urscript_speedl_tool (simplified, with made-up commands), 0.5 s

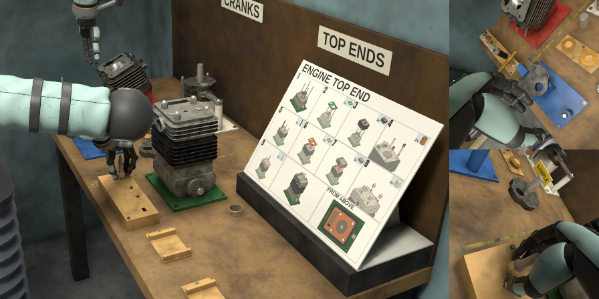R -239 650 1195, 0 100 0, 54 0 84, 29, tips 12 18 104, 20 60 105, 5 60 105. L -329 430 1403, 19 91 -38, 42 -42 -80, 32, tips 13 -16 105, 20 -61 105, 5 -62 105. Base. Camera 1477, 1 44 90, 100 -2 0

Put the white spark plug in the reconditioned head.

right: speedl(in_tool([0.000, 0.000, 0.000, 0.00, 0.00, 0.00]), a=5)
right: rq_move(236)
right: set_thumb([0.002, 0.027, -0.005])
right: set_index([-0.001, -0.020, -0.003])
right: set_middle([0.000, -0.020, -0.003])
left: speedl(in_tool([0.000, 0.000, 0.000, 0.00, 0.00, 0.00]), a=5)
left: rq_move(152)
left: set_thumb([0.000, 0.000, 0.000])
left: set_index([0.000, 0.000, 0.000])
left: set_middle([0.000, 0.000, 0.000])
set_base([0.000, 0.000, 0.000])
